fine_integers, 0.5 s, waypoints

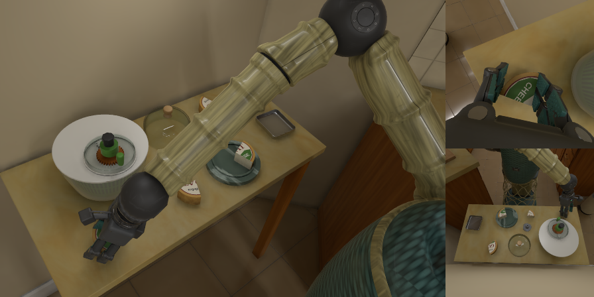R 489 433 867, 25 36 -90, 84 -55 1, 55. Camera 75 480 1621, 53 -43 -73, -50 -86 14
48891,43327,86737,-25298,-13685,-5936,5482

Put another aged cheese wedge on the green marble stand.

50217,35633,92737,-22899,-16681,-5340,5064
